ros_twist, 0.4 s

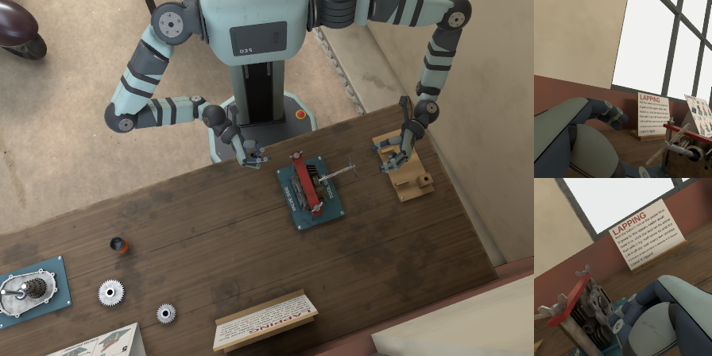R 377 -12 101, 28 94 -17, 96 -29 -1, 0, tips 17 37 67, 15 40 104, 5 37 62, -8 34 55. L 433 293 139, 20 -93 -30, -91 -6 -40, 61, tips 13 -3 104, 20 -76 105, 5 -76 105, -8 -34 55. Base. Camera 834 -45 1335, -31 2 -95, 13 99 -2

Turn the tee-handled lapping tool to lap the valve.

right_twist: {linear: {x: 0.000, y: 0.001, z: 0.000}, angular: {x: 0.00, y: 0.00, z: 0.00}}
right_gripper: {position: 0.000}
right_thumb: {thumb_x: 0.000, thumb_y: 0.000, thumb_z: 0.000}
right_index: {index_x: 0.000, index_y: 0.000, index_z: 0.000}
right_middle: {middle_x: 0.000, middle_y: 0.000, middle_z: 0.000}
right_ring: {ring_x: 0.000, ring_y: 0.000, ring_z: 0.000}
left_twist: {linear: {x: -0.007, y: 0.028, z: 0.012}, angular: {x: 0.00, y: 0.00, z: 0.00}}
left_gripper: {position: 0.081}
left_thumb: {thumb_x: 0.000, thumb_y: 0.034, thumb_z: -0.002}
left_index: {index_x: 0.000, index_y: -0.031, index_z: 0.000}
left_middle: {middle_x: 0.000, middle_y: -0.035, middle_z: -0.002}
left_ring: {ring_x: 0.000, ring_y: 0.000, ring_z: 0.000}
cmd_vel: {linear: {x: 0.000, y: 0.000}, angular: {z: 0.000}}
